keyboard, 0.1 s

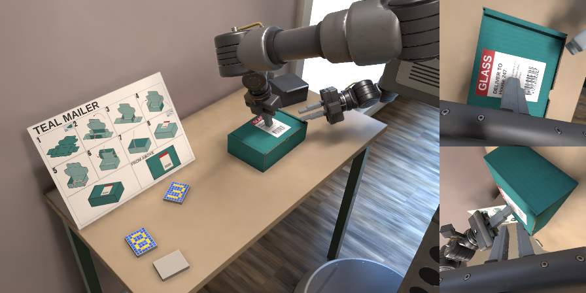R 276 760 1118, -95 30 -14, 32 90 -30, 15. L 164 784 1109, 28 95 16, 73 -10 -68, 0. Camera 875, 0 62 78, 100 0 0

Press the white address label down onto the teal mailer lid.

R> d11 r5 w6 L> d4 r5 s4
